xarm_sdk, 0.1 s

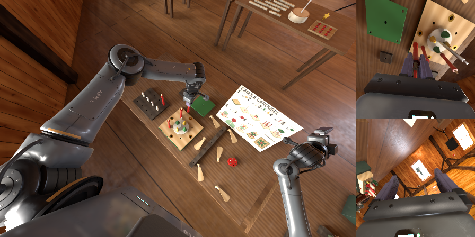R 620 -486 397, 73 -61 -31, 68 56 48, 94. L 577 152 218, 0 0 -100, -99 11 0, 19. Base. Head 30 69. Camera 208 28 915, 31 18 -93, 50 -87 0
right.set_servo_cartesian([619.6, -486.3, 397.0, 123.0, 55.3, 78.0])
right.set_gripper_position(850)
left.set_servo_cartesian([576.6, 151.8, 217.5, 179.8, 0.1, -96.3])
left.set_gripper_position(168)
base.move(0.0, 0.0, 0.0)
head.move(30.0, 68.8)

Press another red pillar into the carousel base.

left.set_servo_cartesian([543.6, 116.1, 199.1, 179.9, 0.1, -100.8])
left.set_gripper_position(4)
